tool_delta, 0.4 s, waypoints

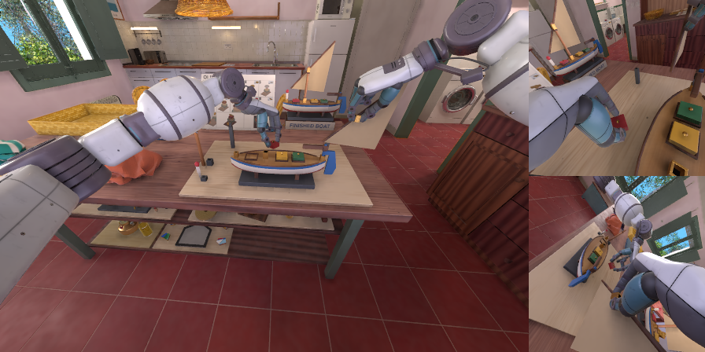R 286 179 536, 0 91 41, -99 -7 15, 1, tips 22 44 153, 24 75 155, 9 56 79. L 32 306 634, 24 95 -19, -68 2 -73, 17, tips 21 -31 153, 23 -83 155, 9 -55 84. Base. Camera 411, 0 61 80, 100 0 0

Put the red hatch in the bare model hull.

R500500500500500500499t500508498i501493498m500500500 L482540430510499469485t501495499i501504499m500500504 B500500500
